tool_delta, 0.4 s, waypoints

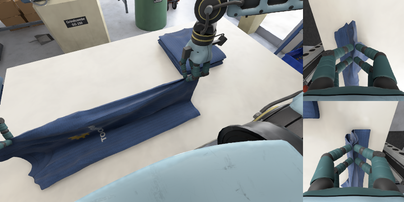R 143 357 323, 3 100 -7, 40 -7 -91, 1, tips 19 -10 129, 19 7 129, -19 9 129, -19 -8 129. L -405 357 86, 3 100 -7, -40 8 92, 1, tips 19 11 129, 19 -6 128, -19 -8 129, -19 8 129. Base. Camera 543, 0 86 52, 100 0 0

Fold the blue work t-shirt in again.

R500542468498501500499t499523486i500467475m500465475r500535474 L500458468502501500499t500476486i500531477m500533475r500466475
